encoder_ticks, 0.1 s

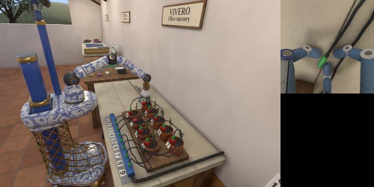R joints -9 65 -39 71 42 58 -20, 624 -119 -1, -1 -1 -100, 97 -26 -1, 30, tips 0 -23 132, 20 11 132, -20 11 132. Torso joints 524. Base. Camera 43 -1114 680, 42 79 -45, 89 -45 3
1942,2792,1604,2855,2523,2709,1824,30,0,-23,132,20,11,132,-20,11,132,524,0,0,2048

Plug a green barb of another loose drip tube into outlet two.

1935,2800,1591,2855,2539,2714,1815,25,0,-19,133,16,10,133,-16,9,133,524,0,0,2048
